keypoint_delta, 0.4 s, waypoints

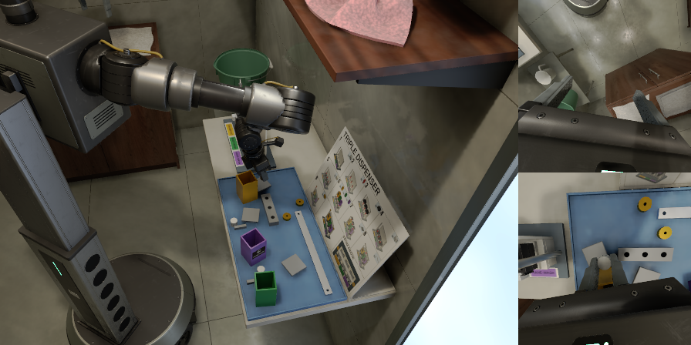R 25 1005 959, 24 96 12, 42 1 -91, 21. L -591 680 1482, 0 100 0, -88 0 47, 110. Camera 1941, 1 72 69, 100 -1 0

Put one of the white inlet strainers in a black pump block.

R430466630504500488495500508 L500500501500501500501501500
